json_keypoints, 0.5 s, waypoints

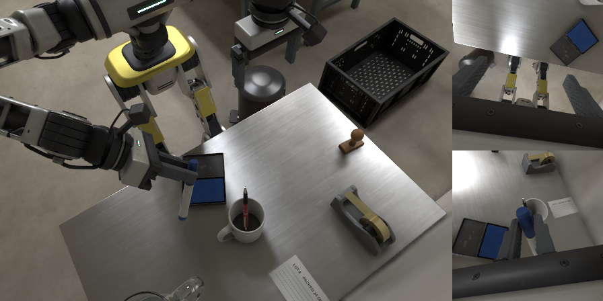R 518 -139 233, 42 65 -63, 89 -18 42, 19. L 443 86 295, 0 0 -100, 0 -100 0, 110. Camera 778 -201 759, -43 24 -87, 54 84 -4
{"right": {"points": [467.1, -217.4, 308.5, 500.5, -136.0, 224.5, 535.2, -142.8, 240.8]}, "left": {"points": [442.6, 85.9, 414.7, 442.6, 20.9, 294.7, 442.5, 150.9, 294.7]}}

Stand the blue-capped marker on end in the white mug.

{"right": {"points": [499.5, -180.5, 289.3, 569.7, -95.3, 241.3, 584.7, -108.2, 244.4]}, "left": {"points": [442.7, 86.2, 414.6, 442.7, 21.2, 294.6, 442.5, 151.2, 294.6]}}
